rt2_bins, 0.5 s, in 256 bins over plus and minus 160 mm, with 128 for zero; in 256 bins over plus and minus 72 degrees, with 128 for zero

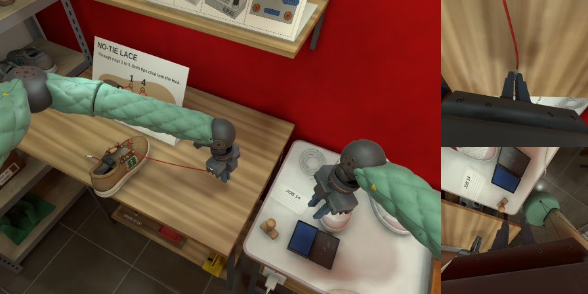R 570 -431 196, -11 24 -97, -90 -44 0, 24. L 694 -161 58, -4 -9 -100, 90 -44 0, 6. Base. Camera 151 -287 928, 60 16 -79, 24 -97 -1

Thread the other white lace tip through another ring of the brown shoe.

0 128 128 128 128 128 128 198 128 83 122 128 128 128 241 128 128 128
